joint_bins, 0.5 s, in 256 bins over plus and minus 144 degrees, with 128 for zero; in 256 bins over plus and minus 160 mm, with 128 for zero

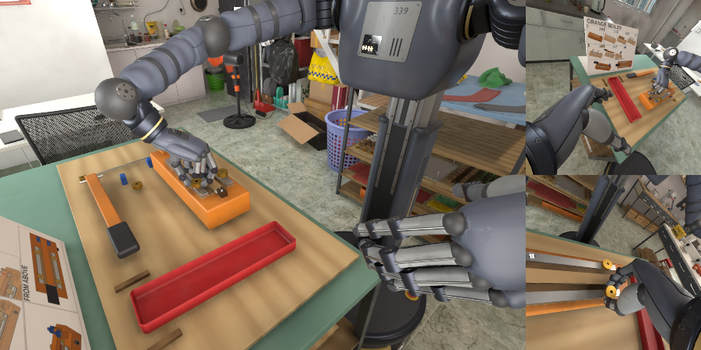R joints 81 18 -96 46 121 -97 -121, 563 -133 98, 0 0 -100, -86 52 0, 19, tips 14 29 124, 24 63 126, 7 63 125, -11 43 56, -22 42 51. L joints 34 50 -6 87 101 -89 20, 517 297 255, -36 -74 -57, -93 31 18, 96, tips 15 12 123, 21 -106 124, 4 -106 125, -13 -107 122, -28 -104 102. Torso joints 730. Base. Camera 766 371 441, -51 -67 -54, -78 63 -3

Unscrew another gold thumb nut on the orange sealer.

128 142 128 148 131 153 162 78 129 117 130 129 137 129 128 134 129 128 128 128 128 128 128 128 128 128 128 128 128 128 255 128 128 128 128 128 128 128 128 128 128 128 128 128 128 128 127 128 128 128
